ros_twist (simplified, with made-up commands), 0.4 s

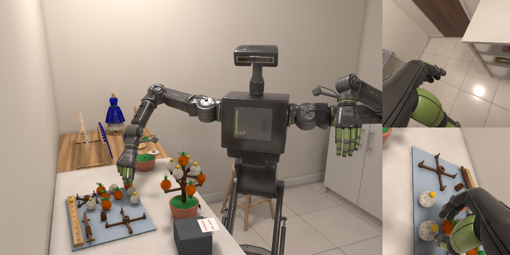R 319 -492 83, 7 -4 -100, 98 19 6, 30, tips 15 24 125, 24 65 125, 6 71 125, -10 43 59, -22 40 53. L 316 324 330, 0 0 -100, -100 0 0, 96, tips 15 12 123, 21 -106 124, 4 -106 125, -13 -107 122, -28 -104 102. Base. Camera 1459 177 721, -91 -31 -29, -32 95 -1

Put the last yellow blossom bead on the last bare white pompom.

right_twist: {linear: {x: 0.089, y: -0.131, z: 0.025}, angular: {x: 0.05, y: -0.01, z: -0.63}}
right_gripper: {position: 0.036}
right_thumb: {thumb_x: 0.000, thumb_y: 0.003, thumb_z: 0.000}
right_index: {index_x: 0.000, index_y: 0.004, index_z: 0.000}
right_middle: {middle_x: 0.001, middle_y: -0.004, middle_z: 0.000}
right_ring: {ring_x: 0.000, ring_y: -0.005, ring_z: 0.009}
right_little: {little_x: 0.002, little_y: -0.003, little_z: 0.013}
left_twist: {linear: {x: 0.001, y: -0.001, z: 0.000}, angular: {x: 0.00, y: 0.00, z: 0.00}}
left_gripper: {position: 0.096}
left_thumb: {thumb_x: 0.000, thumb_y: 0.000, thumb_z: 0.000}
left_index: {index_x: 0.000, index_y: 0.000, index_z: 0.000}
left_middle: {middle_x: 0.000, middle_y: 0.000, middle_z: 0.000}
left_ring: {ring_x: 0.000, ring_y: 0.000, ring_z: 0.000}
left_little: {little_x: 0.000, little_y: 0.000, little_z: 0.000}
cmd_vel: {linear: {x: 0.000, y: 0.000}, angular: {z: 0.000}}
